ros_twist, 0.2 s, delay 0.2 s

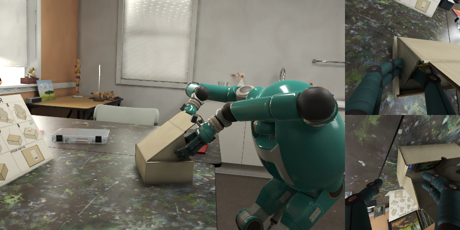R 505 -151 874, 62 25 -74, -11 97 24, 85, tips 0 -52 146, 12 50 147, -12 50 147. L 578 116 860, 70 -25 -67, -16 -97 19, 0, tips 0 9 145, 12 -6 146, -12 -7 146. Base. Camera 936 1063 1144, -32 -94 -15, -95 31 6

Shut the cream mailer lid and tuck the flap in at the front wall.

right_twist: {linear: {x: 0.055, y: -0.049, z: 0.154}, angular: {x: -0.69, y: 0.17, z: 0.67}}
right_gripper: {position: 0.086}
right_thumb: {thumb_x: 0.000, thumb_y: 0.000, thumb_z: 0.000}
right_index: {index_x: 0.000, index_y: 0.000, index_z: 0.000}
right_middle: {middle_x: 0.000, middle_y: 0.000, middle_z: 0.000}
left_twist: {linear: {x: 0.000, y: 0.000, z: 0.000}, angular: {x: 0.00, y: 0.00, z: 0.00}}
left_gripper: {position: 0.000}
left_thumb: {thumb_x: 0.000, thumb_y: -0.006, thumb_z: -0.004}
left_index: {index_x: 0.000, index_y: 0.000, index_z: 0.000}
left_middle: {middle_x: 0.000, middle_y: 0.000, middle_z: 0.000}
cmd_vel: {linear: {x: 0.000, y: 0.000}, angular: {z: 0.00}}
